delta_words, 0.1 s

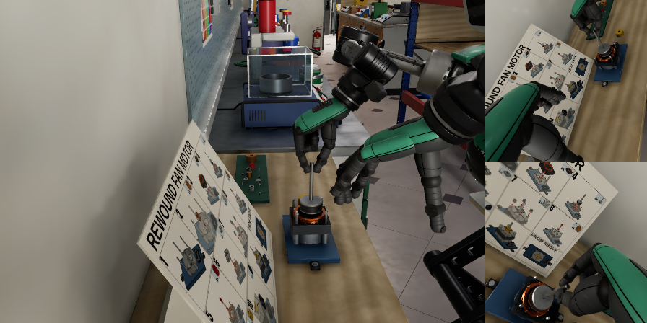R 125 334 758, -2 100 0, -100 -2 6, 0, tips 15 38 124, 16 55 125, 6 45 62, -10 43 55, -22 42 51. L 183 269 476, -1 100 1, 69 1 -72, 96, tips 15 12 123, 21 -106 124, 4 -106 125, -13 -107 122, -28 -104 102. Base. Camera 1363, -1 39 92, 100 3 0

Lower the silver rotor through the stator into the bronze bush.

R up 1t502511496i502490496m500500500r500500500l500500500 L right 0 B500500500
